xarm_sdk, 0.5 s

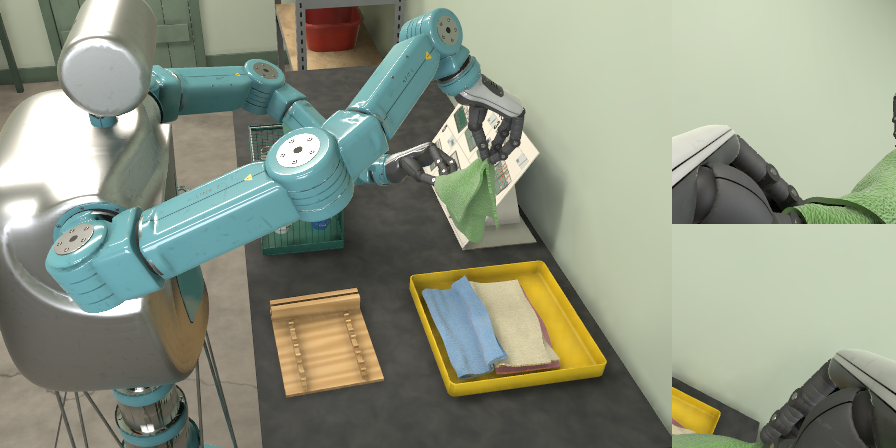R 635 -66 1301, 4 -1 -100, 97 -25 4, 0, tips 14 37 124, 21 49 125, 5 48 126. L 612 65 1165, 38 -92 -5, -80 -30 -52, 0, tips 15 -37 125, 22 -50 126, 4 -50 125. Base. Camera 259 -943 1855, 11 79 -60, 99 -15 -1
right.set_servo_cartesian([635.0, -66.3, 1300.9, 177.8, 0.0, 75.5])
right.set_gripper_position(0)
right.move_thumb(13.6, 37.2, 124.2)
right.move_index(21.3, 48.8, 125.2)
right.move_middle(4.8, 48.4, 125.5)
left.set_servo_cartesian([611.5, 65.5, 1165.0, -95.7, -58.8, -152.5])
left.set_gripper_position(0)
left.move_thumb(15.1, -37.0, 125.3)
left.move_index(22.0, -49.8, 125.5)
left.move_middle(4.3, -49.7, 125.3)
base.move(0.0, 0.0, 0.0)

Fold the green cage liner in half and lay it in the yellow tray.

right.set_servo_cartesian([638.7, -74.6, 1290.0, 178.2, -0.3, 79.6])
right.move_thumb(19.7, 72.4, 106.3)
right.move_index(18.5, 25.9, 112.8)
right.move_middle(4.8, 37.0, 118.9)
left.set_servo_cartesian([618.4, 75.7, 1182.3, -122.8, -50.5, -135.3])
left.move_thumb(20.1, -75.2, 105.7)
left.move_index(17.4, -24.9, 112.5)
left.move_middle(5.1, -37.6, 118.2)
base.move(0.0, 0.1, 0.0)
